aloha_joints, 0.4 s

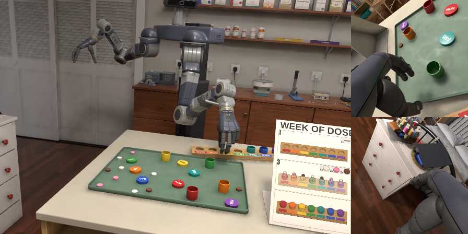R joints 80 78 -53 115 68 -100 36, 420 -370 1101, 0 0 -100, 97 -26 0, 96, tips 15 -12 123, 21 106 124, 4 106 125, -13 107 122, -28 104 102. L joints 52 21 32 104 5 -88 -26, 211 610 874, 0 0 -100, -51 -86 0, 48, tips 15 -15 124, 24 -78 125, 6 -78 125, -10 -40 66, -21 -39 59. Torso joints 576. Base. Camera 1013 1368 1290, -57 -77 -27, -81 58 7
[0.916, 0.358, 0.565, 1.820, 0.091, -1.544, -0.453, 0.50, 0.015, -0.015, 0.124, 0.024, -0.078, 0.125, 0.006, -0.078, 0.125, -0.010, -0.040, 0.066, -0.021, -0.039, 0.059, 1.392, 1.368, -0.927, 2.004, 1.181, -1.745, 0.633, 1.00, 0.015, -0.012, 0.123, 0.021, 0.106, 0.124, 0.004, 0.106, 0.125, -0.013, 0.107, 0.122, -0.028, 0.104, 0.102, 0.576, 0.000, 0.000, 0.000]

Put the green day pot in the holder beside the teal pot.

[0.807, 0.381, 0.504, 1.741, 0.006, -1.457, -0.312, 0.50, 0.015, -0.015, 0.124, 0.024, -0.078, 0.125, 0.006, -0.078, 0.125, -0.010, -0.040, 0.065, -0.021, -0.039, 0.059, 1.393, 1.367, -0.926, 2.005, 1.182, -1.746, 0.633, 1.00, 0.015, -0.012, 0.123, 0.021, 0.106, 0.124, 0.004, 0.106, 0.125, -0.013, 0.107, 0.122, -0.028, 0.104, 0.102, 0.576, 0.000, 0.000, 0.000]
